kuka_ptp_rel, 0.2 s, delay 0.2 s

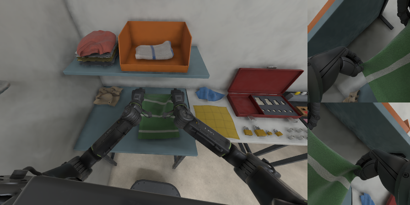R joints 30 27 -57 105 -33 -53 72, 587 -47 976, 69 10 -71, 71 10 70, 4, tips 13 34 103, 18 50 105, 4 50 105, -11 47 103, -23 47 92. L joints 11 22 -32 112 -33 -48 55, 573 128 975, 70 1 -72, -72 0 -70, 0, tips 14 -37 102, 18 -51 106, 4 -48 105, -10 -44 102, -23 -45 92. Torso joints 791. Base. Head 7 50. Camera 129 9 1456, 63 8 -77, 12 -99 0

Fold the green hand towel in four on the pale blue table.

R: PTP_REL {A1 0.85, A2 -1.48, A3 -0.02, A4 -5.19, A5 0.20, A6 3.33, A7 0.97}
R: GRIP(0.0)
L: PTP_REL {A1 1.29, A2 -1.03, A3 0.17, A4 -5.10, A5 -0.51, A6 3.25, A7 1.37}
L: GRIP(0.0)
